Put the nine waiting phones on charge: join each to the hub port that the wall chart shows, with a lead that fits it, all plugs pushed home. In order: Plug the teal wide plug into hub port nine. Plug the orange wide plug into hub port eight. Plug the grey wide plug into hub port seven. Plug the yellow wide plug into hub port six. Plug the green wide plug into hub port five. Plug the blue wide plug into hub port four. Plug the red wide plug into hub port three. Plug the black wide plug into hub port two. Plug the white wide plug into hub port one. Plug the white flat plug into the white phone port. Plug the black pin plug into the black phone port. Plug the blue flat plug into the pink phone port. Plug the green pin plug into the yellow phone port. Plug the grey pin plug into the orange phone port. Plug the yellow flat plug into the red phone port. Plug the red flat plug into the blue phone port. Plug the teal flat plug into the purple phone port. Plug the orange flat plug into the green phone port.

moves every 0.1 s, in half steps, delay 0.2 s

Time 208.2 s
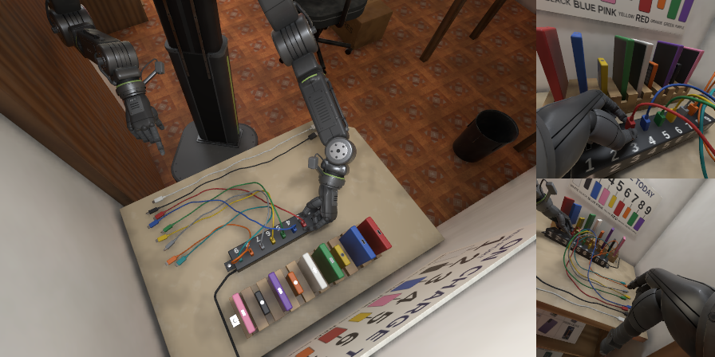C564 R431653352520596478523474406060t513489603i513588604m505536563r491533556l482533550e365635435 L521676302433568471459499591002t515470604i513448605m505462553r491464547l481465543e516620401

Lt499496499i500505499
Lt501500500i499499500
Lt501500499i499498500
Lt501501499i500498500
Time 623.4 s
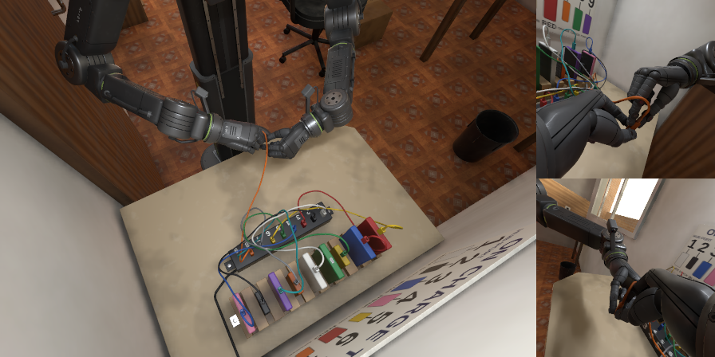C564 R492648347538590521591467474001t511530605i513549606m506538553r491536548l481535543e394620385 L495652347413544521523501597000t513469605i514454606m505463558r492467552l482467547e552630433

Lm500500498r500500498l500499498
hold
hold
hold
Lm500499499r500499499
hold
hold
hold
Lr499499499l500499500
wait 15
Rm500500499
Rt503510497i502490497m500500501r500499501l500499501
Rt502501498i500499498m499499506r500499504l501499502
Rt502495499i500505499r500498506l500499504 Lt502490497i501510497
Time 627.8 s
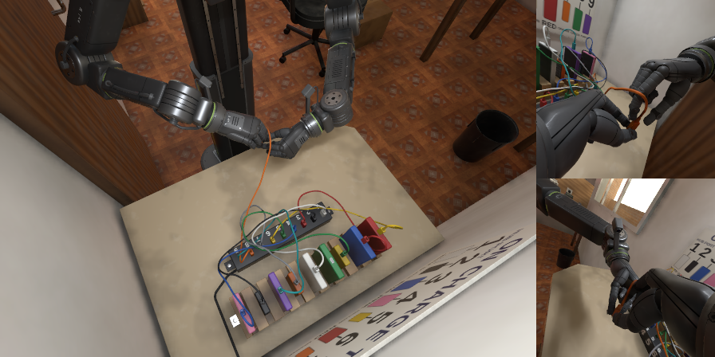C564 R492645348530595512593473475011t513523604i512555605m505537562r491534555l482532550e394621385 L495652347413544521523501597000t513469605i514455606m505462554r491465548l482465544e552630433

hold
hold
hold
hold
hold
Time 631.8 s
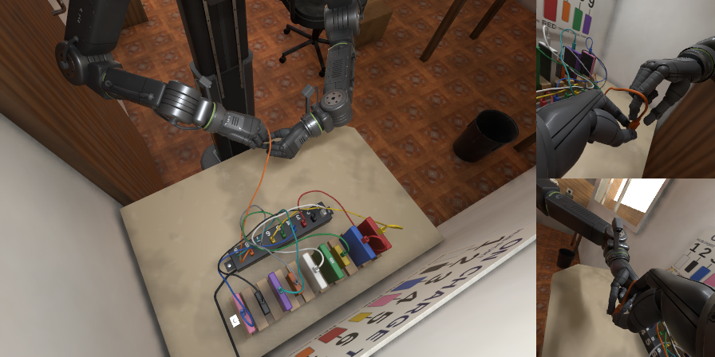C564 R492645348530595512593473475011t513523604i513555605m505537562r491534555l482532550e394621385 L495652347413544521523501597000t513469605i514455606m505462554r491465548l482465544e552630433

hold
hold
hold
hold
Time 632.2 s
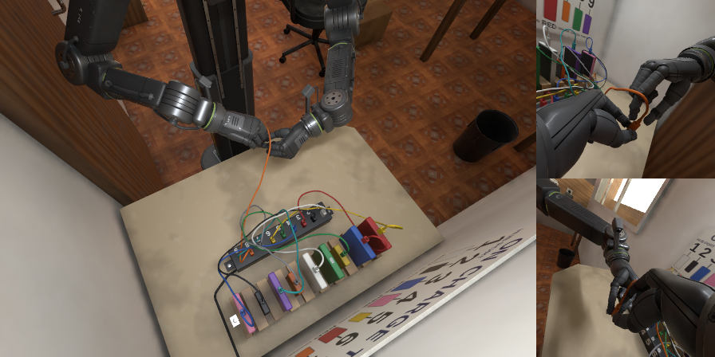C564 R492645348530595512593473475011t513523604i513555605m505537562r491534555l482532550e394621385 L495652347413544521523501597000t513470605i515456606m505462554r491465548l482465544e552630433

Ri500501501
hold
hold
hold
hold
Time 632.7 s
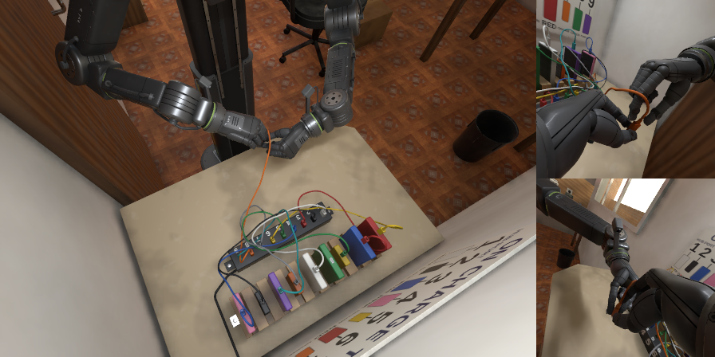C564 R492645348530595512593473475011t513523604i513556606m505537562r491534555l482532550e394621385 L495652347413544521523501597000t513470605i515456606m505462554r491465548l482465544e552630433

Ri499499499
hold
hold
hold
hold
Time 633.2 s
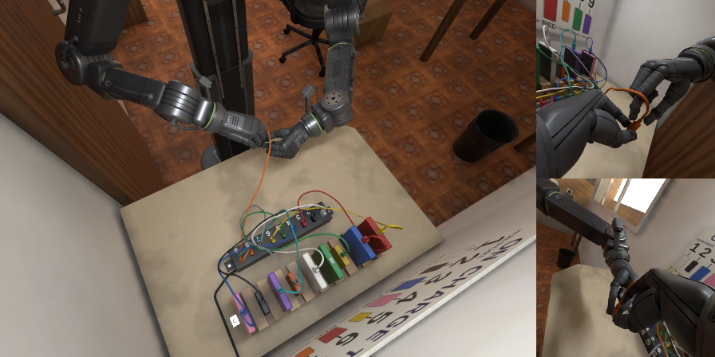C564 R492645348530595512593473475010t513523604i513554605m505537562r491534555l482532550e394621385 L495652347413544521523501597000t513470605i515456606m505462554r491465548l482465544e552630433

hold
hold
Ri500501500
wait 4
Ri499502500 Lt503488497i500507498
hold
Ri499501501
hold
hold
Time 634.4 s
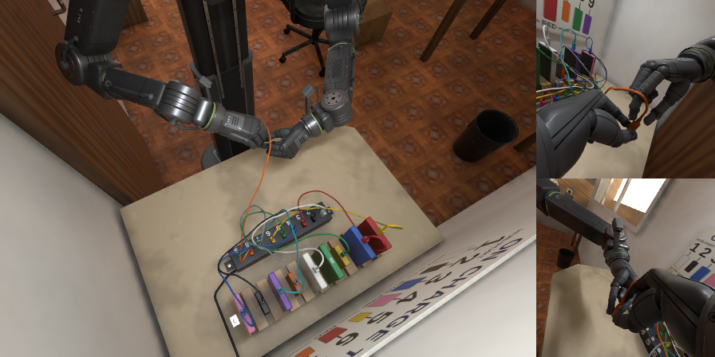C564 R492645348530595512593473475011t513523604i512555605m505537562r491534555l482532550e394621385 L495652347413544521523501597000t513470605i514455606m505462554r491465548l482465544e552630433

R505498503502500514500
R509496502505500524500t500502500i501494499
R508494500505500524500t500504500i501492499
Rt500504500i501493499
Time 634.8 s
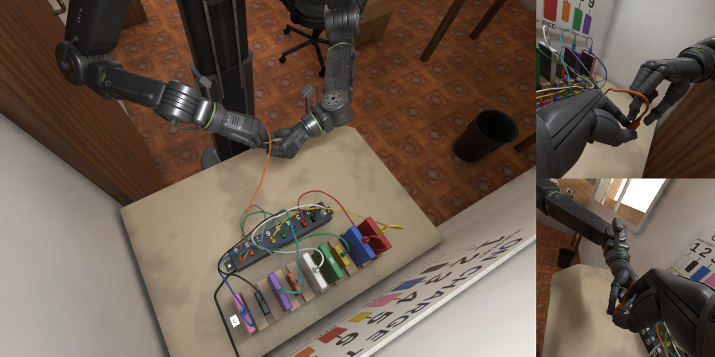C564 R492645348529595512594475475011t513523604i512556606m505537562r491534555l482532550e394621384 L495652347413544521523501597000t513470605i514455606m505462554r491465548l482465544e552630433

Rt500504500i501495500
Rt500504500i501496500 L499498504498500501500
Rt500504500i500496500
Rt500504500i500501500
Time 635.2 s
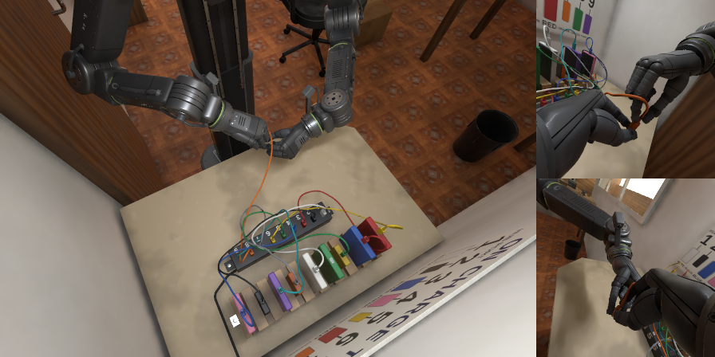C564 R493645347519597514596485475003t513527604i513548605m505537562r491534555l482532550e398622380 L495652347413544521523501597000t513470605i514455606m505462554r491465548l482465544e552630433

Rt500504500 Lt501489496
Rt500502499i501496499
R501500502t500506498i501490497m500500499r500500499l500501499
Rt500506498i501489497m500500497r500500497l501500498
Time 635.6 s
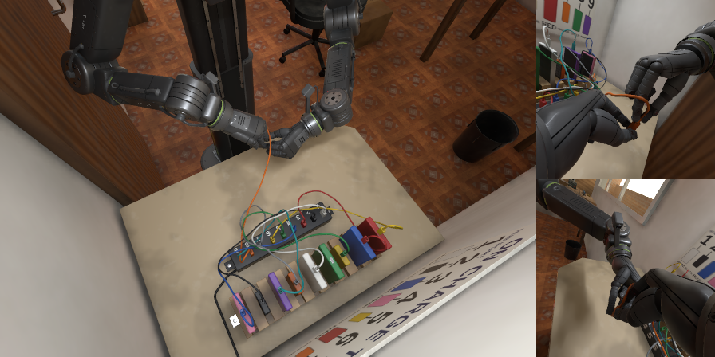C564 R492645347519597514596485475000t513531604i514547606m505537562r491534555l482532550e398622379 L495652347412544520523502597000t513470605i514455606m505462554r491465548l482465544e552631434

Rt500506498i501493497l501500498
Ri501493498m500500497l501500498
Ri501493498m500500497r500500498l501500498
Rt501507498r500500498
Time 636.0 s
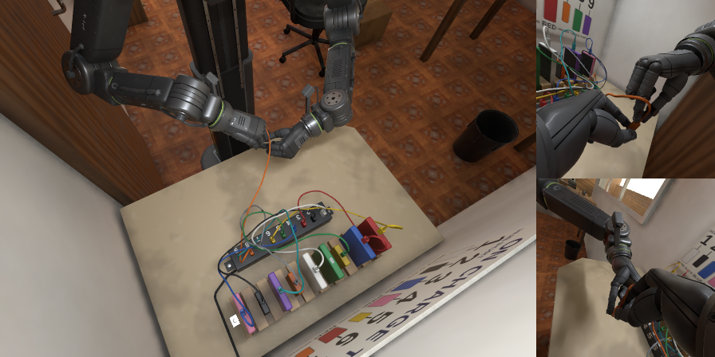C564 R492645347519597514596485475000t513531604i514544605m505537559r491534553l482533548e398622379 L495652347412544520523502597000t513469605i514455606m505462554r491465548l482465544e552631434

Ri502492497m500500497r500500498l500500498
Rt501508498r500500498
Rt501507498i501493497
Rt500502499i499499499m500500503r500500501l500500501
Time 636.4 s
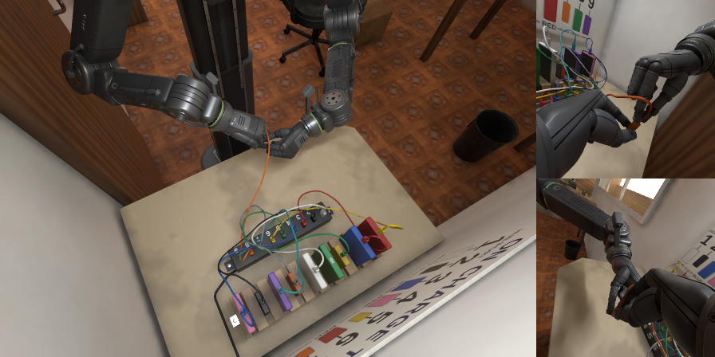C564 R492645347519597514596485475000t513531604i514544606m505537556r492534551l483533546e398622379 L495652347412544520523502597000t512469605i514455606m505462554r491465548l482465544e552631434

Rt500497500i499506500m500500505r500500503l500501503
Rt500495500i499508500m500500503
Rt500495500i499508500m500500502l500500503
Ri499506500m500500502r500500502
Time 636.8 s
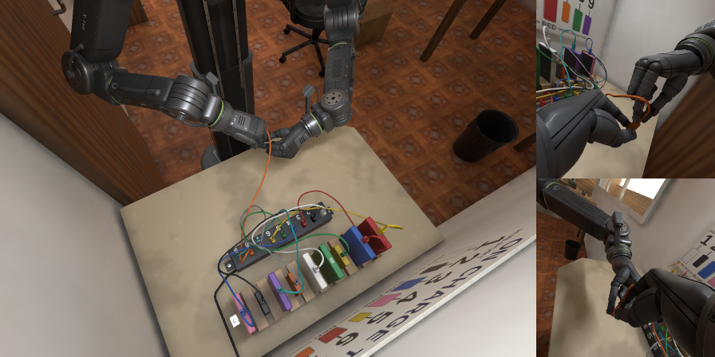C564 R492645347519597514596485475000t513530604i514546605m505537558r492534551l482533546e398622379 L495652347412544520523502597000t512469605i514455606m505462554r491465548l482465544e552631434

Rt500499500i499505500
Rm500500502r500500502l500500501
R501498504499504496500
R499498504499508490500i500501500r500500501
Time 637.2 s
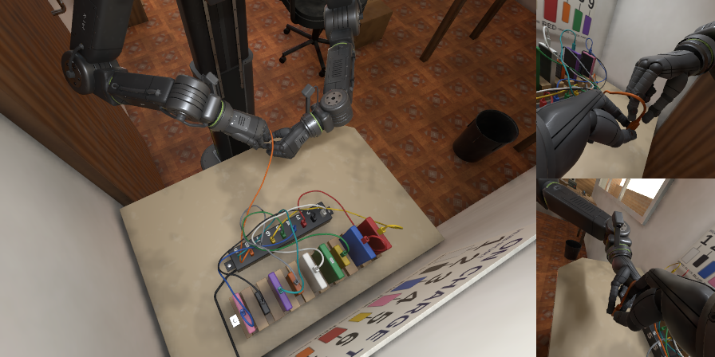C564 R492645347519597514596485475007t513526604i513554605m505537561r492534554l482533549e398622379 L495652347412544520523502597000t512469605i514455606m505462554r491465548l482465544e552631434

R497500505498514486500i499500500
R495500505499516482500i500499500l501500500e490502553
R497500505498514486500
R499500504499508490500i500498500
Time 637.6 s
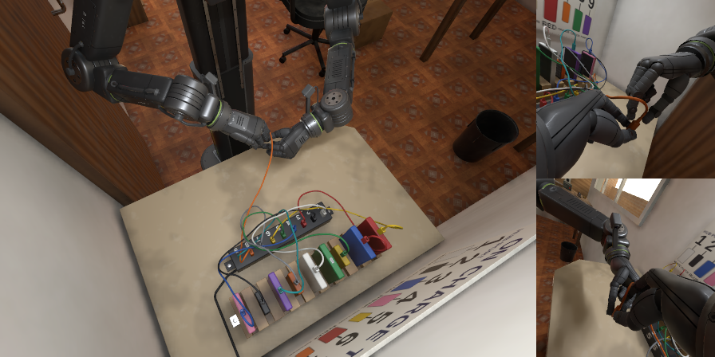C564 R492645347524596513594481471008t513526604i512555605m505537562r492534555l482533550e397622383 L495652347412544520523502597000t512469605i514455606m505462554r491465548l482465544e552631434

R501500502499504496500
hold
Rt500504500i501496500
Ri501495500
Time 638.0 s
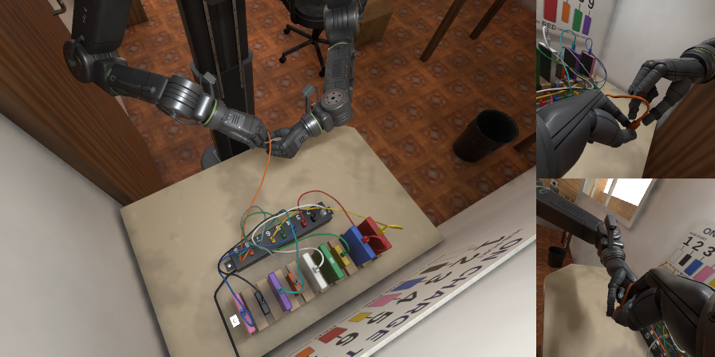C564 R492645348531594511590474466007t513526604i513553605m505537562r492534555l482533550e396623389 L495652347412544520523502597000t512469605i514455606m505462554r491465548l482465544e552631434

Rt500504500
Rt500504500i500495500
Rt500504500i500495500
Rt500504500i501495500
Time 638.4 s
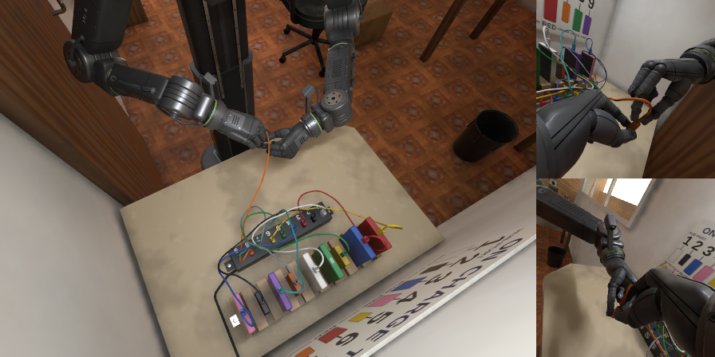C564 R492645348531594511590474466001t513529604i514549605m505537562r492534555l482533550e396623389 L495652347412544520523502597000t512469605i514455606m505462554r491465548l482465544e552631434

Rt500501499i500497499
Rt500507498i501492498m500500499r500500499l500500499
Rt500508497i501492497m500500497r500500498l500500498
Rr500500497
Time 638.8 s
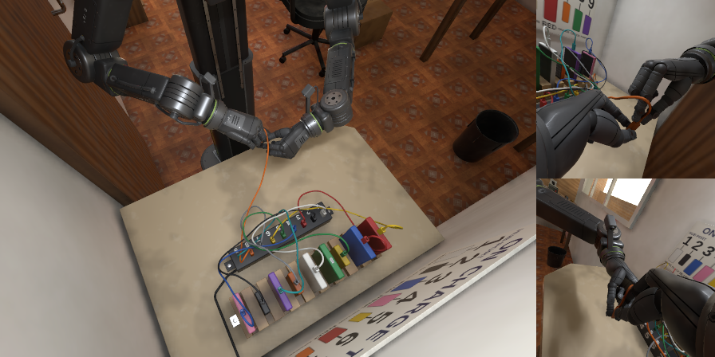C564 R492645348531594511590474466000t513531605i514546606m505537562r492534555l482533550e396623389 L495652347412544520523502597000t512469605i514455606m505462554r491465548l482465544e552631434

R501502504m500500497l500500498
Rt501507498m500500497r500500498l500500498
Rr500501498
Rm500500498l500501498
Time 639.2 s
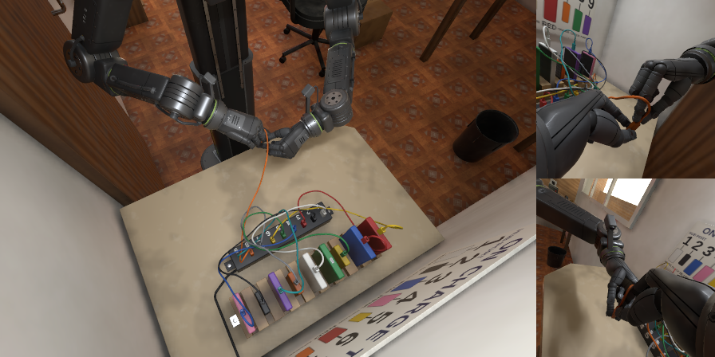C564 R492645348531594511590474466000t512532604i514545606m505537559r492533553l482533548e396623389 L495652347412544520523502597000t512469605i514455606m505462554r491465548l482465544e552631434

hold
hold
Rt500506498i501494498 Lt504485494i502513495
Rt500501499i500499499m500499503r500500502l500500501 Lt505480492i503517493r500499500l500500499
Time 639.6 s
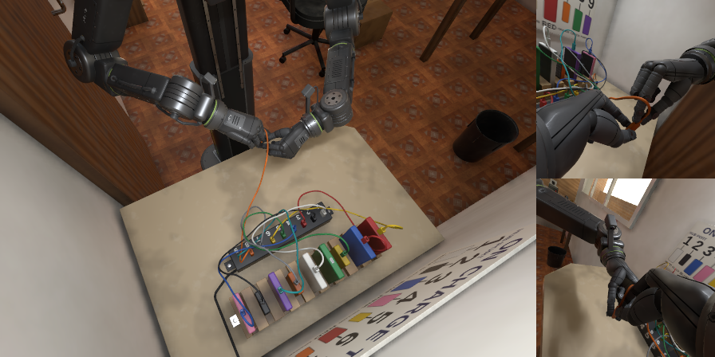C564 R492645348531594511590474466000t513532604i514545606m505537556r492534551l482534545e396623389 L495652347412544520523502597000t512469605i514455606m505462554r491465548l482465544e552631434

Rt500495500i499506500m500500505r500499503l500500502 Lr500499499
Rt500494500i499507499m500499504r500498503l500499504 Li503518493m500500499
Rt500493501i499508500m500499503r500499502
Rt500496500m500500502r500500502
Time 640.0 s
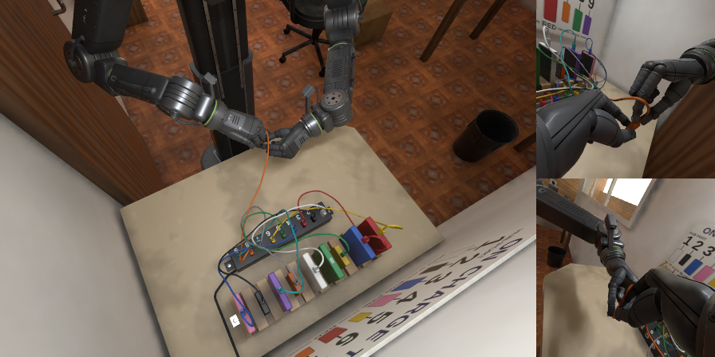C564 R492645348531595511590474466000t513530604i513548605m505537560r492534553l482534547e396623389 L495652347412544520523502597000t512468604i515454606m505462554r491464548l481465543e552631434

Rt500499500i500502500
hold
Rl501500501
R499496504
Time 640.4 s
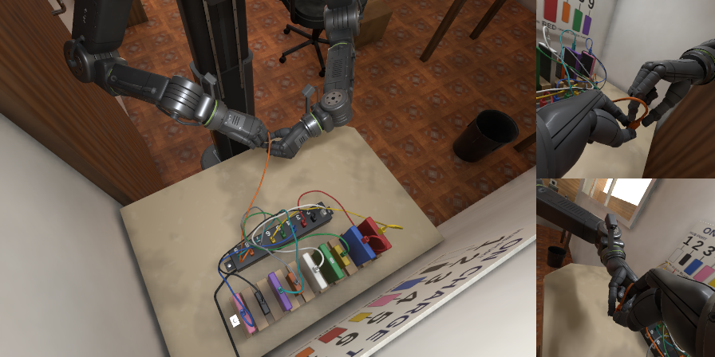C564 R492645348531595511590474466007t513525604i513553605m505536562r492533555l482533549e396623389 L495652347412544520523502597000t513468604i515455606m505462553r491464547l481465543e552631434

R500496506
hold
hold
hold
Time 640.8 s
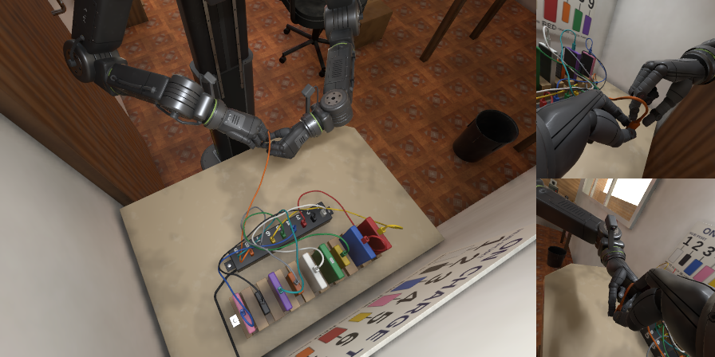C564 R492645348531595511590474466007t513525604i513553605m505537562r492533555l482533550e396623389 L495652347412544520523502597000t513468604i515455606m505462553r491464547l481465543e552631434

hold
hold
R501498504496508501500
R504496505492518502500 Lt506481492i502518492
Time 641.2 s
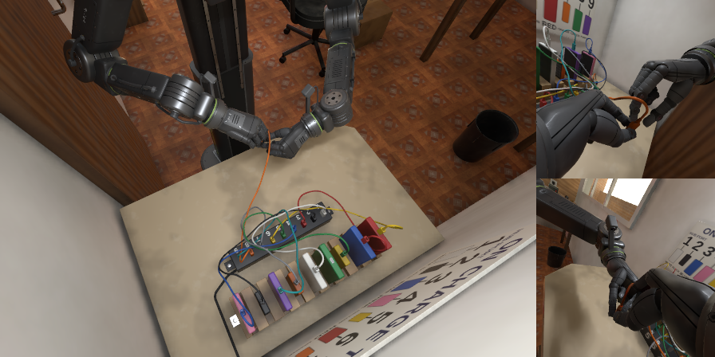C564 R492645348531595511590474466007t513525604i513553605m505537562r492533555l482533550e396623389 L495652347412544520523502597000t513468604i515455606m505462553r491464547l481465543e552631434

R504496507489526505500
R504496507489526505500
R504496505491518505500
R501498502494510502500 Lt502482492i503517493
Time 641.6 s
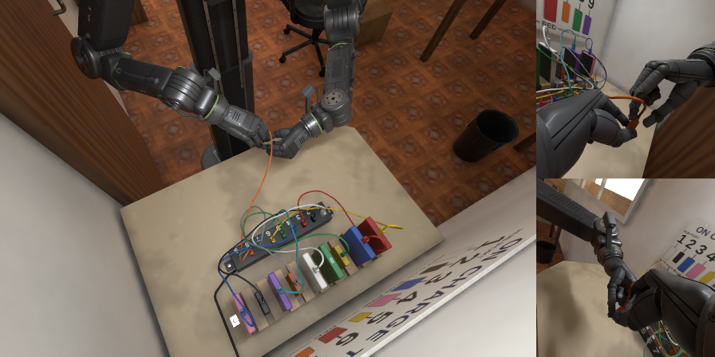C564 R493645348530595504587474458007t513525604i513553605m505537562r492533555l482533550e398624394 L495652347412544520523502597000t515468605i514454606m505462553r491464547l481465543e552631434

Ri499500501
Rt500502500i500499500
Rt500505500i500495500
Ri501494500 Lt502482493i502519492
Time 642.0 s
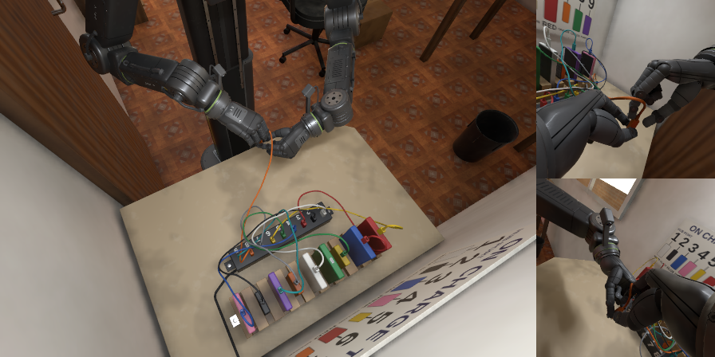C564 R493645348529596499584474453007t513526604i513554606m505537562r492533555l482533550e401626399 L495652347412544520523502597000t515468604i515454606m505462553r491464547l481465543e552631434

Rt500504500
Rt500504500i501495500
Rt500504500i501494500
Rt500504500i501494499
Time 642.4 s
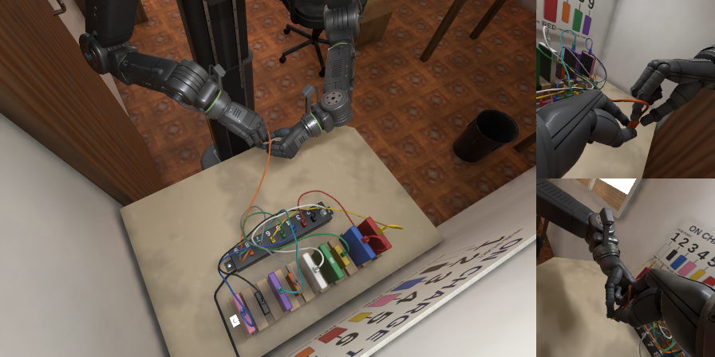C564 R493644348529596499584474453000t513530604i514548606m505537562r492533555l482533550e401625400 L495652347412544520523502597000t514468604i514454606m505462553r491464547l481465543e552631434

Rt500505500i501494499
Rt500499500
Rt500499500i500496499
Rt500504499i500499500
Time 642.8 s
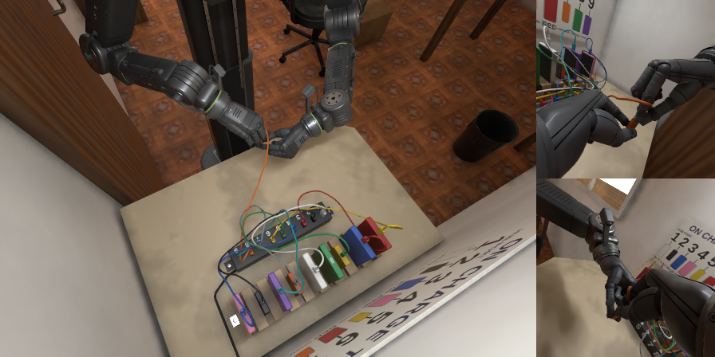C564 R493644348529596499584474453000t513534605i515542605m505537562r492533555l482533550e401625399 L495652347412544520523502597000t514468604i514454606m505462553r491464547l481465543e552631434

Rt500508498i500497499m500500499r500501499l500500499
Rt500509498m500500497r500500498l500500498
Rr500500497
Rm500500497l500500498
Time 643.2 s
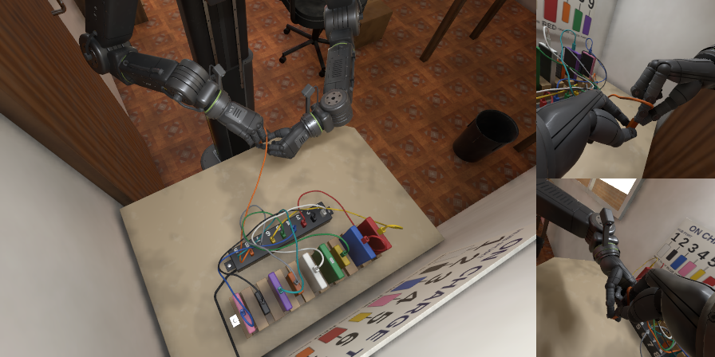C564 R493644348529596499584474453000t513533605i514542605m505537562r492534555l482533550e401625399 L495652347412544520523502597000t514468604i514454606m505462553r491464547l481465543e552631434

Rt501506498i501497499m500500499
Rt501499499i500503500m500500501r500500501l500500501
Rt500492499i499510500m500500503r500500502 Lt501483493
Rt500490499i498516501m500500503r500501503l500499502
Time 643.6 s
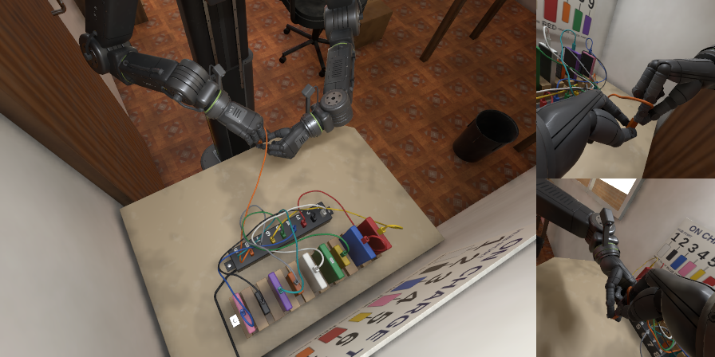C564 R493644348529596499584474453000t513534605i514543605m505537559r492533552l482533547e401625399 L495652347412544520523502597000t514468604i514454606m505462553r491464547l481465543e552631434

Rt499491500i498513499r500500502l500500501
Rt500495500i499506499m500500501l500500501
Ri500502499
Ri500501500
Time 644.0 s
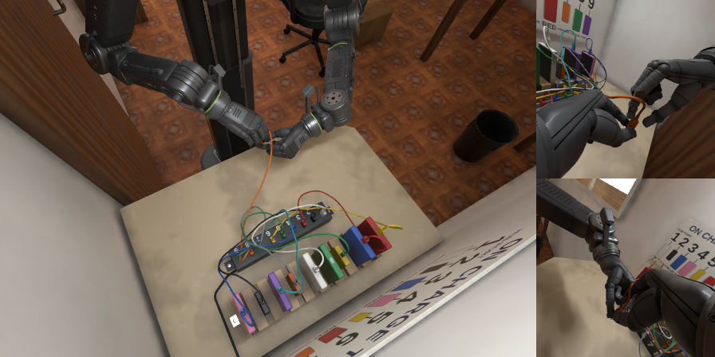C564 R493645348529596499584474453009t512525604i513555605m505537562r492534555l482533550e401625399 L495652347412544520523502597000t514468604i514454606m505462553r491464547l481465543e552631434

hold
hold
hold
Ri500499500
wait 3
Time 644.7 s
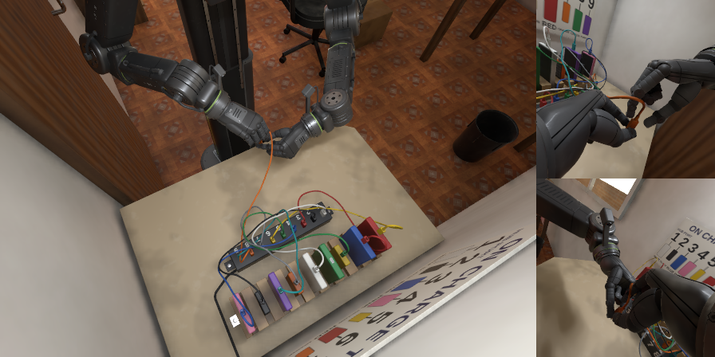C564 R493644348529596499584474453010t513523604i513556605m505537562r492533556l482533550e401625400 L495652347412544520523502597000t514468604i514454606m505462553r491464547l481465543e552631434

hold
Ri499500501
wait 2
Ri500499500
hold
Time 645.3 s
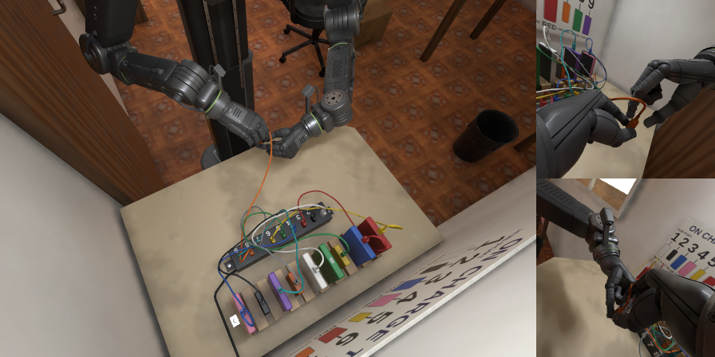C564 R493644348529596499584474453010t513523604i512556606m505537562r492533556l482533550e401625399 L495652347412544520523502597000t514468604i514454606m505462553r491464547l481465543e552631434

Ri500500499
hold
hold
hold
R501504498511492503500
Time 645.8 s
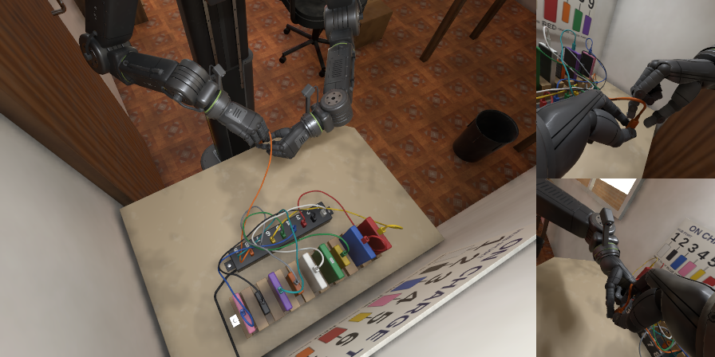C564 R493644348529596499584474453010t513523604i513555605m505537562r492533556l482533550e401625399 L495652347412544520523502597000t513468604i514454606m505462553r491464547l481465543e552631434

R502508493524484504500
R501512489531478506500
R499514488532478503500 Lt501484493i504521491
R498510492521486502500
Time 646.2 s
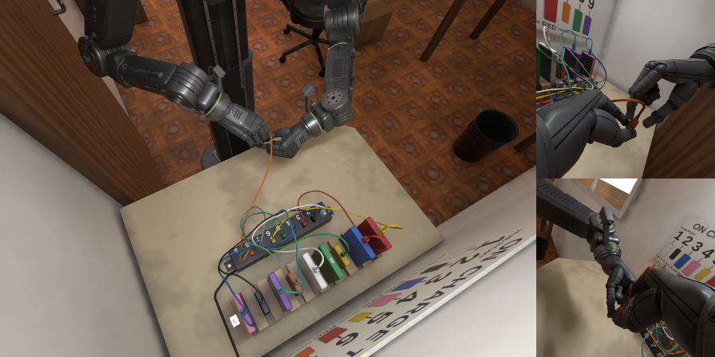C564 R493645348528596505586477455010t513523604i513555605m505537562r492533556l482533550e400626395 L495652347412544520523502597000t513468604i514454606m505462553r491464547l481465543e552631434

R499504498
R501498502504498501500
R501498504
hold
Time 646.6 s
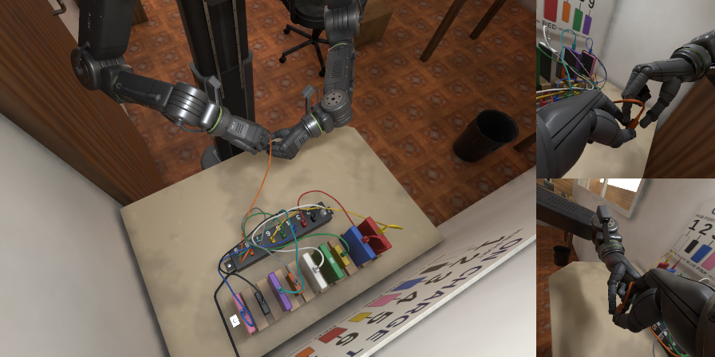C564 R493647346525594521591485461010t513523604i513555605m505537562r492533556l482533550e400625385 L495652347412544520523502597000t513468604i513454606m505462553r491464547l481465543e552631434

Ri500501501
hold
hold
hold
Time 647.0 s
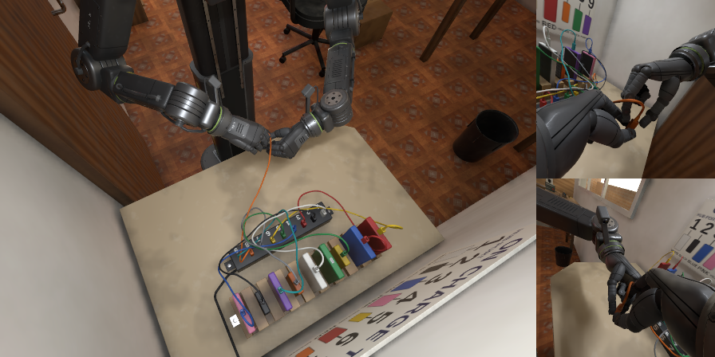C564 R493647347525594522591485461010t513523604i513555605m505537562r492533556l482533550e400625385 L495652347412544520523502597000t513468604i513454606m505462553r491464547l481465543e552631434

hold
Ri499501500
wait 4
Ri499502500
hold
hold
hold
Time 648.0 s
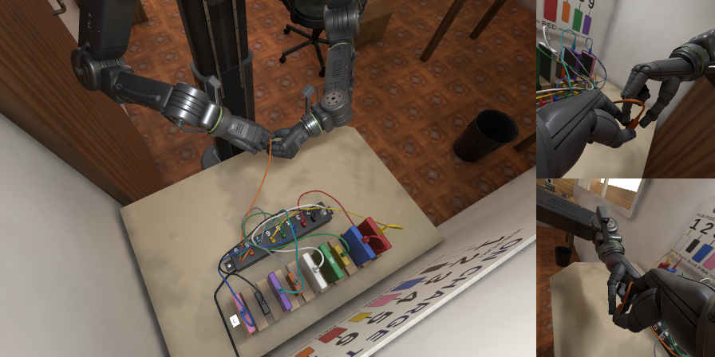C564 R493647347525594522591485461010t513523604i513555605m505537562r492533556l482533550e400625385 L495652347412544520523502597000t513468604i513454606m505462553r491464547l481465543e552631434

R501502502
Rt500502500i500498500
Rt500504500i501495500
hold
Rt500504500i501495500
Rt500504500i500494500
Rt500504500i500494500
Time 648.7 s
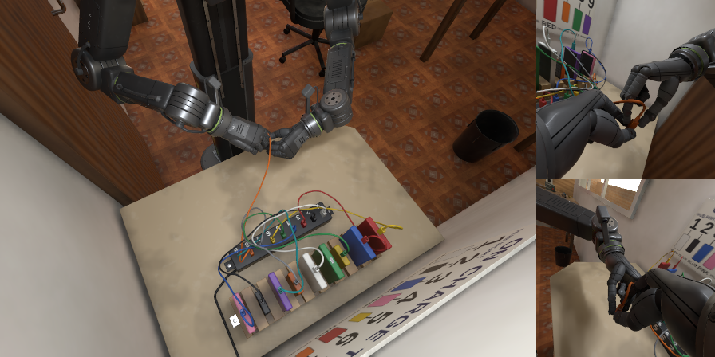C564 R493647347525594522591485461005t513526604i513552606m505537562r492533556l482533550e400625385 L495652347412544520523502597000t513468604i513454606m505462553r491464547l481465543e552631434

Rt500502500i500496499
Rt500509498i501490497m500500499r500501499l500500499
Rt501514495i503485494m500500497r500500497l500500498
Rt501516495i503483494l501500498
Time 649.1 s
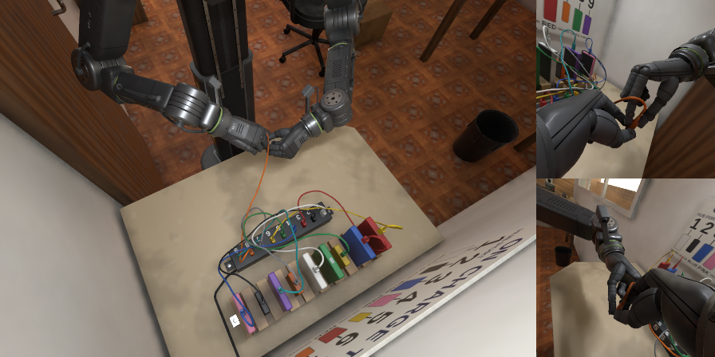C564 R493647347525594522591485461003t513528605i513549606m505537562r492533556l482533550e400625385 L495652347412544520523502597000t512468604i513454606m505462553r491464547l481465543e552631434

Rm500500497l501500498
Rm500500497r500500498l501501498
Rr500500498l500500498
Rm500500497r500500498l500500498
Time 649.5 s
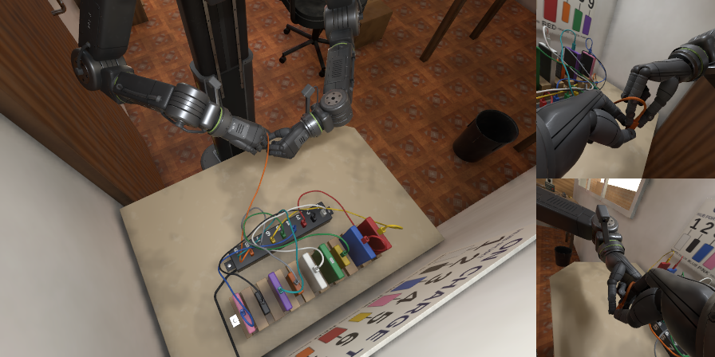C564 R493647347525594522591485461001t513529605i514548606m505537559r492533553l482533548e400625385 L495652347412544520523502597000t512468604i514454606m505462553r491464547l481465543e552631434

Rr500500498l500500498
hold
Rm500500498r500500498l500501498
Lt501491497i502510496
Lt501500500i500501500
Rm500501499r499501499l500501499 Lt500501500i500499500
Lt500502500i500499500
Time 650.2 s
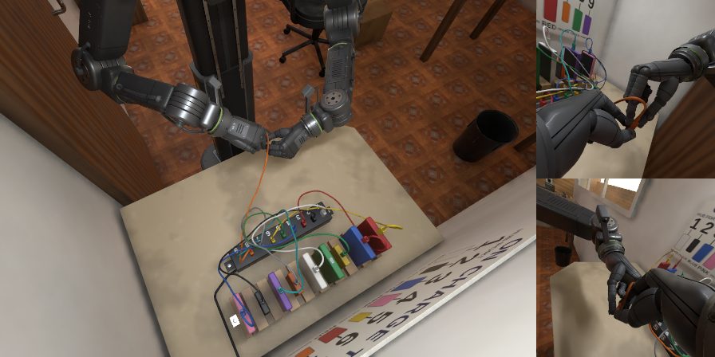C564 R493647347525594522591485461001t513529605i514548606m505537554r492533549l482534544e400625385 L495652347412544520523502597000t512468604i514454606m505462553r491464547l481465543e552631434

Lt500502500i500499500
Lt500502500i500497500
Rt502516495m500500499r500501499 Lt500508500i498487499m500501504r500500501l501501502
Lt501508500i499486497m500501506r500502505l500501502
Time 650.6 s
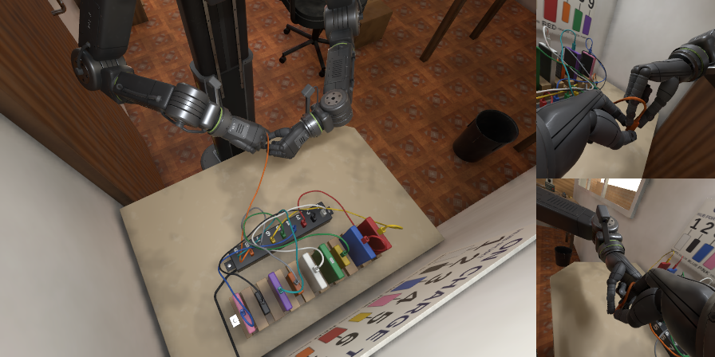C564 R493647347525594522591485461002t512529605i514548606m506538553r491534548l482535543e400625385 L495652347412544520523502597001t512471604i513453606m505462553r491464547l481465543e552631434

Lt500505500i499490497m500501506r500501504l501502505
Lt500501500i500498499m500500504
Li500502501m500500504r500500502l500500503
Lm500500502l500500501
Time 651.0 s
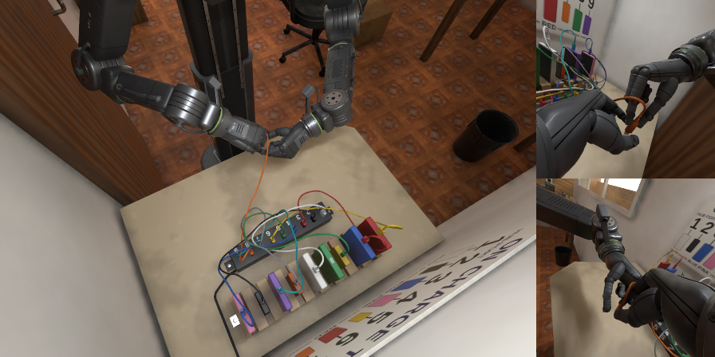C564 R493647347525594522591485461001t512529605i514548606m506538552r492535547l482535543e400625385 L495652347412544520523502597014t513478604i513441604m505464558r491466551l482466546e552631434

Lm500500502r500500502l500500502
hold
L507494502r500500502
L518486499500498500500
L535472499501494498500
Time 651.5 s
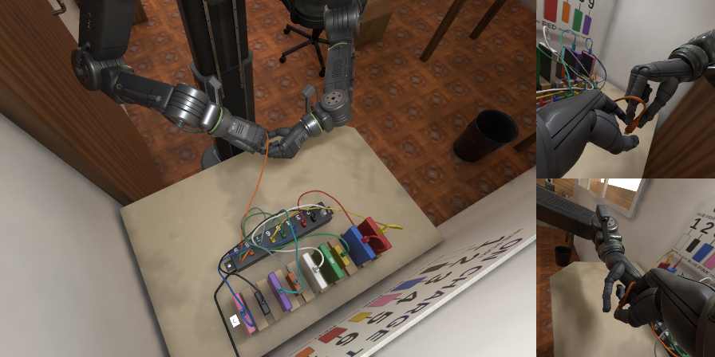C564 R493647347525594522591485461001t512529605i514548606m506538552r492535547l482535543e400625385 L495652347412544520523502597012t512478605i513443605m505464562r491465554l482467550e552631434

L549456499503490495500r500501501
R500486500 L559440502505486495500
R498464492498504501500 L563430503504480493500
R496436478498508501500e497492461 L560426506504478493500
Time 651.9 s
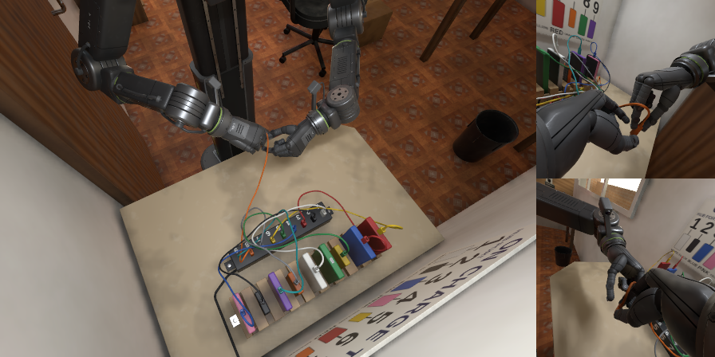C564 R493647347525594522591485461001t512529605i514548606m506538552r492535547l482535543e400625385 L499648346412545518521501598012t512478605i513443605m505464562r491466555l482467550e555630434

R496412462498512501500e493480431 L552430506504478491500
R499404438500518500500e486462398 L528444513506478490500
R504408416500524500500e488448381 L500460523507472488500
R508426396500530500500e502452389 L474474532509468487500
